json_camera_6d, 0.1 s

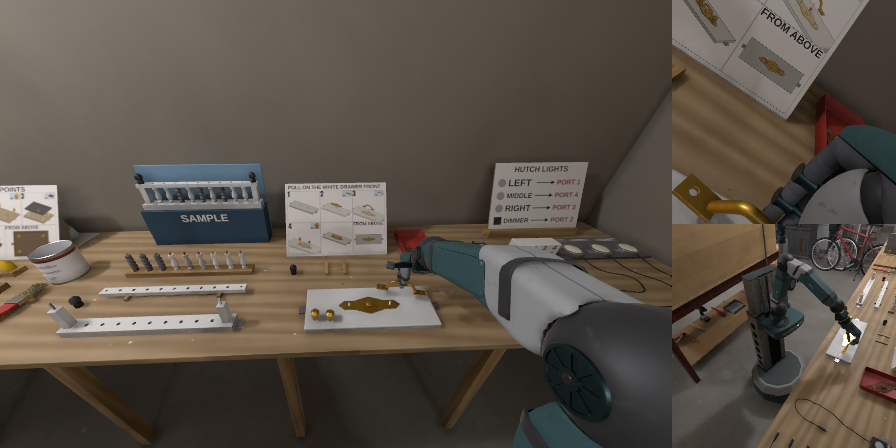R 206 180 702, -7 85 53, 16 -51 84, 5, tips 15 34 125, 20 54 126, 5 54 126. Base. Head 12 31. Camera 1451, 0 -86 -52
{"arm": {"position": [0.206, 0.180, 0.702], "rotation": [-0.984, -0.147, 0.098, 0.161, -0.510, 0.845], "gripper": 0.005, "thumb": [0.015, 0.034, 0.125], "index": [0.020, 0.054, 0.126], "middle": [0.005, 0.054, 0.126]}, "base": [0.000, 0.000, 0.000], "head": [0.201, 0.543]}

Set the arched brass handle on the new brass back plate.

{"arm": {"position": [0.169, 0.186, 0.690], "rotation": [-0.994, -0.100, 0.037, 0.083, -0.516, 0.853], "gripper": 0.000, "thumb": [0.016, 0.048, 0.121], "index": [0.020, 0.045, 0.122], "middle": [0.005, 0.049, 0.124]}, "base": [0.000, 0.000, 0.000], "head": [0.201, 0.545]}
